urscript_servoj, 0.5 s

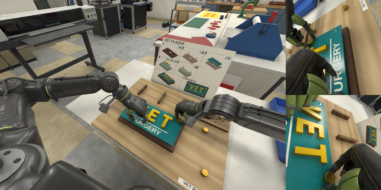R joints 85 33 -94 113 62 -54 37, 442 -3 73, 1 0 -100, 63 77 1, 11, tips 16 28 125, 16 64 126, 7 45 75, -10 41 67, -22 40 61. L joints 70 68 -77 123 98 -56 -31, 364 173 72, 1 0 -100, -19 98 -1, 20, tips 15 -22 124, 15 -71 126, 6 -43 74, -10 -40 66, -21 -39 59. Torso joints 408. Base. Camera 95 32 531, 65 29 -70, 40 -92 0
servoj([1.4916, 0.5840, -1.6439, 1.9690, 1.0856, -0.9361, 0.6452]) # right
rq_move(225) # right
set_thumb([0.016, 0.028, 0.125]) # right
set_index([0.016, 0.064, 0.126]) # right
set_middle([0.007, 0.045, 0.075]) # right
set_ring([-0.010, 0.041, 0.067]) # right
set_little([-0.022, 0.040, 0.061]) # right
servoj([1.2229, 1.1871, -1.3481, 2.1471, 1.7150, -0.9692, -0.5379]) # left
rq_move(201) # left
set_thumb([0.015, -0.022, 0.124]) # left
set_index([0.015, -0.071, 0.126]) # left
set_middle([0.006, -0.043, 0.074]) # left
set_ring([-0.010, -0.040, 0.066]) # left
set_little([-0.021, -0.039, 0.059]) # left
set_torso([0.408])
set_base([0.000, 0.000, 0.0000])

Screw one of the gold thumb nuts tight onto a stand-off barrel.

servoj([1.4936, 0.5817, -1.6432, 1.9660, 1.0897, -0.9380, 0.6439]) # right
rq_move(227) # right
set_thumb([0.001, 0.030, 0.125]) # right
set_index([0.030, 0.063, 0.126]) # right
servoj([1.1992, 1.1864, -1.3668, 2.1364, 1.6955, -0.9550, -0.5506]) # left
rq_move(241) # left
set_thumb([0.016, -0.026, 0.124]) # left
set_index([0.015, -0.065, 0.125]) # left
set_middle([0.006, -0.043, 0.075]) # left
